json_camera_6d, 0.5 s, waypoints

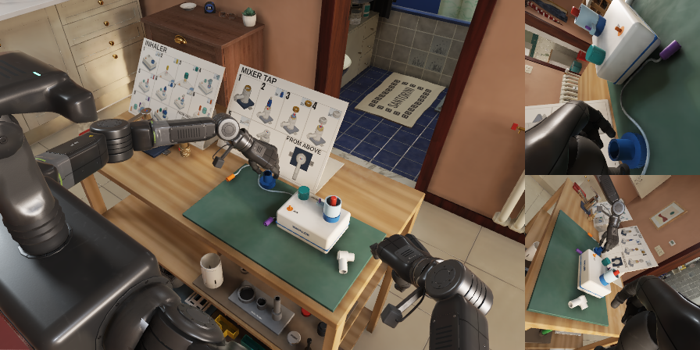R 255 193 806, 13 47 87, -46 -75 48, 37, tips 15 11 125, 15 82 125, 7 43 74, -10 40 66, -22 39 60. L 15 -5 1251, 16 47 87, -91 -27 31, 25, tips 16 -19 124, 15 -74 125, 6 -44 74, -10 -40 66, -21 -39 60. Base. Camera 883, -1 -75 -66
{"right": {"position": [0.255, 0.193, 0.806], "rotation": [-0.877, 0.464, -0.123, -0.462, -0.749, 0.475], "gripper": 0.037, "thumb": [0.015, 0.011, 0.125], "index": [0.015, 0.082, 0.125], "middle": [0.007, 0.043, 0.074], "ring": [-0.010, 0.040, 0.066], "little": [-0.022, 0.039, 0.060]}, "left": {"position": [0.015, -0.005, 1.251], "rotation": [-0.382, 0.842, -0.382, -0.910, -0.270, 0.314], "gripper": 0.025, "thumb": [0.016, -0.019, 0.124], "index": [0.015, -0.074, 0.125], "middle": [0.006, -0.044, 0.074], "ring": [-0.010, -0.040, 0.066], "little": [-0.021, -0.039, 0.060]}, "base": [0.000, 0.000, 0.000]}

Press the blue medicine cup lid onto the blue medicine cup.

{"right": {"position": [0.254, 0.193, 0.806], "rotation": [-0.877, 0.464, -0.123, -0.462, -0.749, 0.475], "gripper": 0.037, "thumb": [0.015, 0.011, 0.125], "index": [0.015, 0.083, 0.125], "middle": [0.007, 0.044, 0.073], "ring": [-0.010, 0.040, 0.066], "little": [-0.021, 0.039, 0.060]}, "left": {"position": [0.015, -0.001, 1.256], "rotation": [-0.380, 0.843, -0.381, -0.911, -0.269, 0.314], "gripper": 0.014, "thumb": [0.015, -0.026, 0.124], "index": [0.014, -0.066, 0.125], "middle": [0.006, -0.044, 0.074], "ring": [-0.010, -0.041, 0.065], "little": [-0.021, -0.039, 0.060]}, "base": [0.000, 0.000, 0.000]}
